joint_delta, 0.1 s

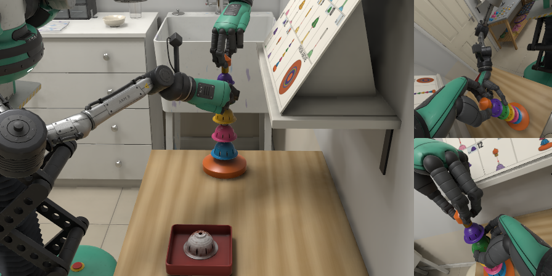R joints 53 39 -59 104 27 -39 103, 587 1 212, 23 81 -55, 96 -26 1, 22, tips 15 21 124, 15 71 125, 7 45 62, -10 43 56, -22 42 51. L joints 99 1 -74 24 114 -98 -87, 589 8 305, 2 -1 -100, 43 90 0, 22, tips 17 -28 124, 24 -65 125, 6 -65 125, -10 -42 56, -22 -42 51. Torso joints 255. Base. Camera 590 -1102 653, -4 89 -45, 100 4 -1

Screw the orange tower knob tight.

R499499497497500499499485t497520495i502480495m500499501r500499500l500500500 L517429520367468457426502t500502500i499499500m500499500r500501500l500500500 T499 B500500500
